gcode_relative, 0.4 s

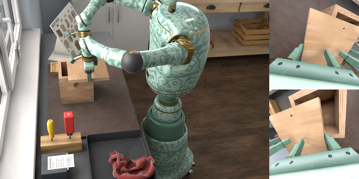R 501 -49 261, 0 31 -95, 5 -95 -31, 72. L 496 101 258, 1 -29 -96, 4 -96 29, 72. Base. Camera 558 1526 1215, -17 -78 -59, -98 17 6

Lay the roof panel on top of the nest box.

T1 G91 G1 X41.8 Y-45.5 Z0.5 A-0.1 B-0.5 C0.4 S69.8
T2 G91 G1 X40.8 Y-45.3 Z-0.5 A-0.2 B0.4 C0.4 S69.8
